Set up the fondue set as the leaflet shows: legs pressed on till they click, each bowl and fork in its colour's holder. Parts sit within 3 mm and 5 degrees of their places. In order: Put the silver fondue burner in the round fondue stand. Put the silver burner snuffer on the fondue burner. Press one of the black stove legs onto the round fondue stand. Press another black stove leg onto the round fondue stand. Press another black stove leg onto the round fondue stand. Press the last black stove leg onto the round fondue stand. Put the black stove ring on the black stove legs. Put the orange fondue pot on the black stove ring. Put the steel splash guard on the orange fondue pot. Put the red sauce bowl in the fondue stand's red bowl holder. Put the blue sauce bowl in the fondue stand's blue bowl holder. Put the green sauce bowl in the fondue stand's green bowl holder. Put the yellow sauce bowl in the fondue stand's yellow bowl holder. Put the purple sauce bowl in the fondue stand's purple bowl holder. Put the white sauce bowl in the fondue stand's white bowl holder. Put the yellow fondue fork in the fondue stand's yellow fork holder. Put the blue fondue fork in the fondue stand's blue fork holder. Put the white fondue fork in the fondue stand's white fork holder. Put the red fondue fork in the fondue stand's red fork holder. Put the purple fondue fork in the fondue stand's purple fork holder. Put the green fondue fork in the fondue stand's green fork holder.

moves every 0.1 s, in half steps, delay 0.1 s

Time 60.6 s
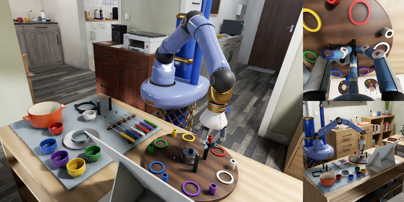C526 R558610393500600501525500403011t500486646i512506647m489506646e544513464

hold
R500496500t500504498i495497497m505497497
R500498500t500501500i500500499m501500500
Rt500499500i501501500m499501500
Rt500499500i501501500m499501500
Rt500498499i502501500m498501499
Rt500497500i502501500m498501500
Rt500494500i505503500m494503500
Rm495503500
hold
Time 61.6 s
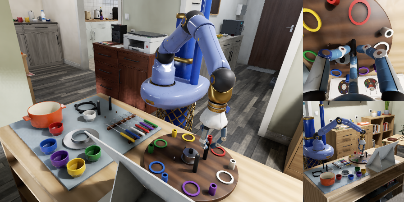C526 R558609393500600500525500403019t500482647i515508647m486508647e544512464

hold
R498478500
R496452503t500499500i502501500m498501500
R475438517t500498500i502502500m498502500
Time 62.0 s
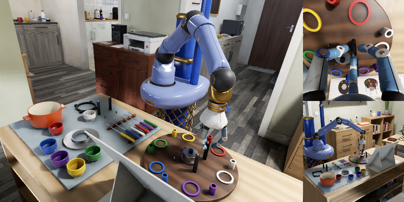C526 R558608393500600501525500403026t500479647i518510647m482510646e544512465

R446444535
R421462552500498498500
R408482561t500499500
R403494564502498500500m499500500
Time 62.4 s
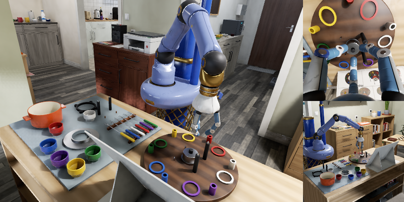C526 R548597399501600500525499403031t500477647i520512647m480512646e538501472

R403498564502498502500e465460542
R403500564
R403500566502498502500
R403500564
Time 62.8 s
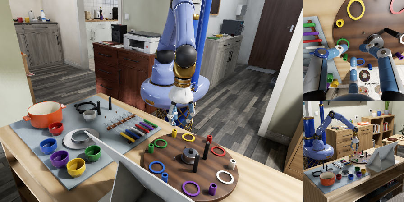C526 R528597412501600499526499403032t500476647i520512647m479512646e530492481

R405498564500498500500
R405500564500496500500
R403500564
R403500564502498502500
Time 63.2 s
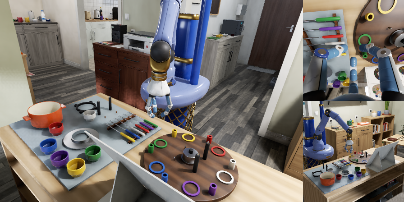C526 R508597426501600499528499404032t500476647i520512647m479512646e522487490

R403498564
R405500564502498502500
R405500564
R403500564500498500500
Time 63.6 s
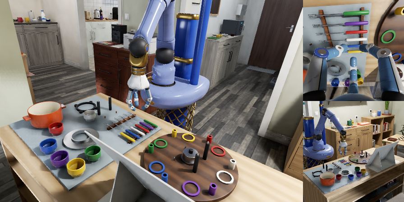C526 R488597439501600500529499404032t500476647i520512647m479512646e515484496

R402500562500498500500e474498513
R405500564
R405500564502498502500
R403500564500498502500
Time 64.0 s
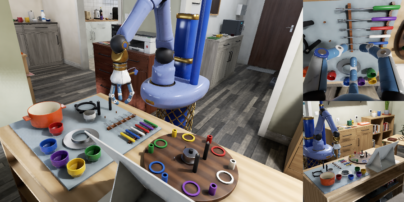C526 R468597452501600500531499405032t500476647i520512647m479512646e509483499

R403502564
R404504562500498502500
R410508559
R431522544
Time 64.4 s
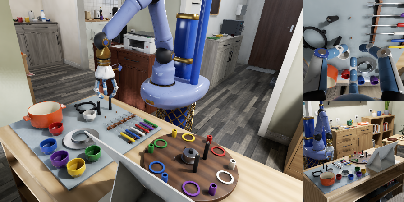C526 R445598467501600500532499405032t500476647i520512647m479512646e497486501

R462538526500500500500
R486532511
hold
R500502500
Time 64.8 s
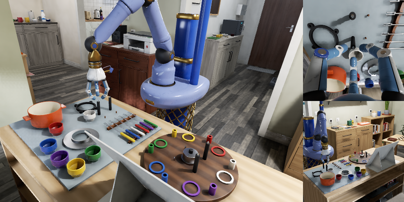C526 R438604472502600500533499406032t500476647i520512647m479512646e492488499

hold
hold
R500516498500498502500
R499536496
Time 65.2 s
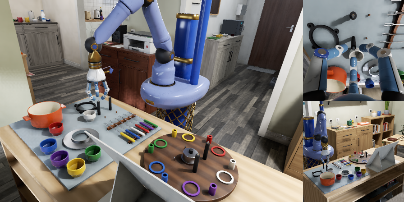C526 R437604472501600500533499406032t500476647i520512647m479512646e492489498

R499540496
R500530498500500502500t500502500i499499500m501500500
R500520500t500505500i496497500m504498500
R500514500
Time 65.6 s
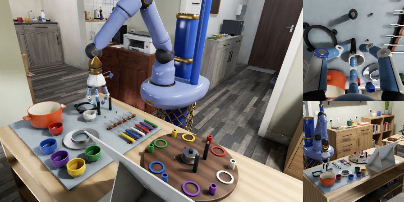C526 R437611472500600500533500406032t500476647i520512647m479512646e489491496

R500508500m504498500
Rt500503499i496498498m504498499
Rt500501500i499500500m501500500
Rt500505500i496498500m504498500
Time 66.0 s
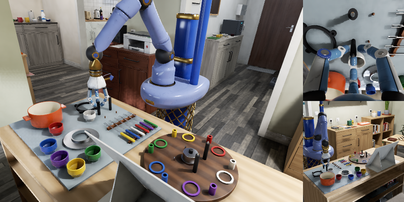C526 R437613472499600500534500406022t500481646i516509646m483510646e489492495

hold
Rt500504500i496498500m503498500
Rt500501500i499499500
Rt500506497i492495496m507496496
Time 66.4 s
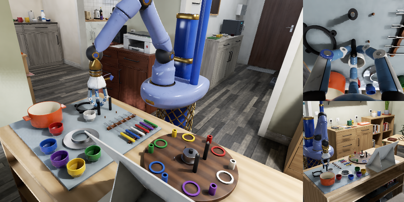C526 R437613472499600500534500406014t500486647i513508647m487508646e489492495

Rt500508496i490494494m509494495
R500498500t500506497i492495495m507496496
R500494500t500506497i492495495m507496496
R500486500t500508496i491494495m509495495
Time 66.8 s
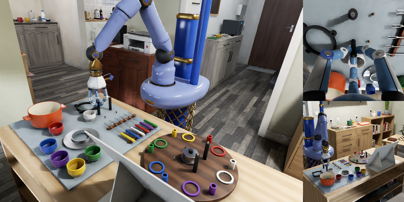C526 R437613472499600500534500406011t500487646i511507646m488507645e489492495

R500478500i490494494m510495495e513492502
R500472500
R500466500t500508496i490493494m510494495
R498470500
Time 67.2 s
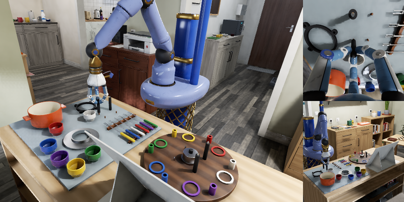C526 R437609472499600500534500406010t500487646i511507646m489507645e491490496

R498482500
hold
hold
R516488489
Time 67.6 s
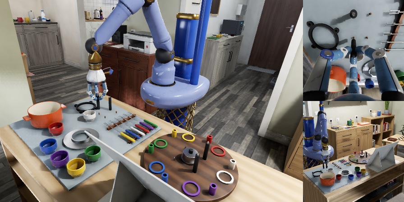C526 R437605472499600500534500406010t500487646i511507646m489506645e493489498

R536476477
R562478461
R580490452
R591496443
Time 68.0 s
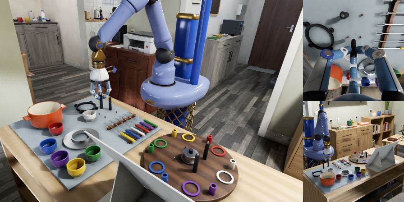C526 R444601467499600500533500406010t500487646i511507646m489506645e498486498

R592498441
R594498441t500509496
R594500441t500508496i490494495m509495495
R594500441
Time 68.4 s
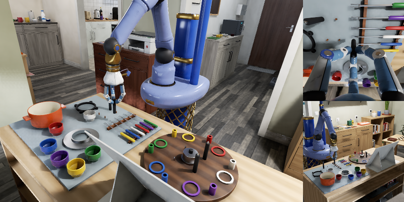C526 R463601455499600500533501406010t500487646i511507646m489506645e506484497

R592500441t500509495i489493493m510494494
R593498443498500500500t500508496i490494494m508495495
R594498441i490493494m509494495
R592498441e538508478
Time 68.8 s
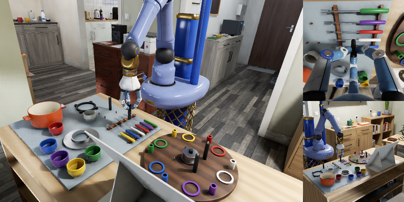C526 R483601443499600500533501406010t500487646i511507646m489506645e513484495

R592500441
R594500441
R592500441t500509496i489493494m510494494
R594500441i490494494m509495495
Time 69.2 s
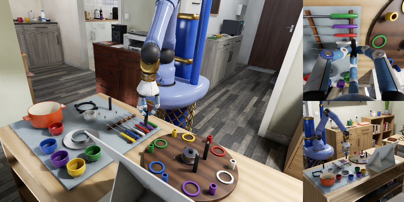C526 R505601429499600500533500406010t500487646i511507646m489506645e523487488

R594500441
R593500443498500498500i490493494m510494495
R592500441
R591500443t500510495i488492493m511493494
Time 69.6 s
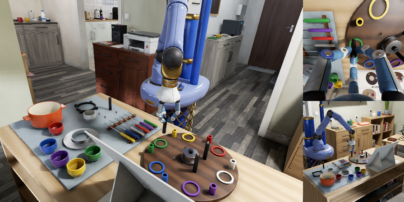C526 R522601418499600500533500406010t500487646i511507646m489507645e529491483

R587502446t500511494i487491492m512492492
R565510459m513492492
R540518474e527522480
R516514489m512493493e516512491
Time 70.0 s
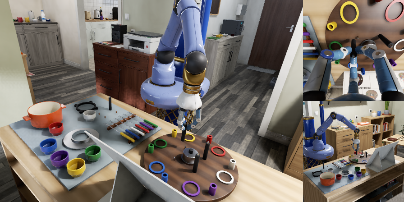C526 R539602407499600500533500406010t500487646i511506646m489506645e536497476

R505504497t500507496i491494495m507495496e506502499
Re498498502
R498498500498500500500t500508496
Rm509495495
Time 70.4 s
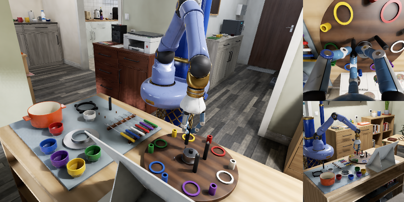C526 R541604406499600499533499406010t500487646i512506646m489506645e538499475

Rt500509496i490493494
hold
hold
R500512502m509494495
